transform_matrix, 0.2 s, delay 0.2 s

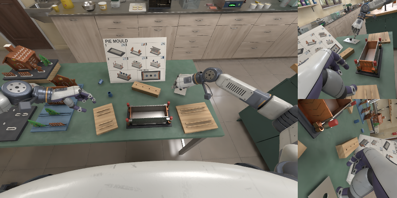R 587 -216 95, 47 3 -88, -1 100 2, 38, tips 15 10 124, 15 83 125, 7 43 74, -10 40 66, -21 39 59. L 412 261 198, -13 -45 -88, -60 74 -29, 26, tips 15 -18 124, 15 -75 126, 7 -44 74, -10 -40 66, -22 -39 59. Base. Head -3 55. Camera 122 -4 646, 57 -3 -82, -5 -100 0
right matrix: -0.881 -0.008 0.473 0.587 0.005 1.000 0.025 -0.216 -0.473 0.024 -0.881 0.095; gripper: 0.038; thumb: 0.015 0.010 0.124; index: 0.015 0.083 0.125; middle: 0.007 0.043 0.074; ring: -0.010 0.040 0.066; little: -0.021 0.039 0.059
left matrix: -0.785 -0.604 -0.133 0.412 -0.494 0.742 -0.453 0.261 0.372 -0.290 -0.882 0.198; gripper: 0.026; thumb: 0.015 -0.018 0.124; index: 0.015 -0.075 0.126; middle: 0.007 -0.044 0.074; ring: -0.010 -0.040 0.066; little: -0.022 -0.039 0.059
base: 0.000 0.000 0.000
head: -0.051 0.961

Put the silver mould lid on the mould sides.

right matrix: -0.868 -0.141 0.476 0.665 -0.120 0.990 0.075 -0.270 -0.482 0.008 -0.876 0.071; thumb: 0.015 0.011 0.124; index: 0.015 0.082 0.125; ring: -0.010 0.040 0.065
left matrix: -0.785 -0.604 -0.133 0.413 -0.494 0.742 -0.453 0.261 0.373 -0.290 -0.881 0.198; gripper: 0.027; thumb: 0.015 -0.018 0.125; index: 0.015 -0.076 0.125; ring: -0.010 -0.040 0.065; little: -0.022 -0.039 0.060
head: -0.052 0.961
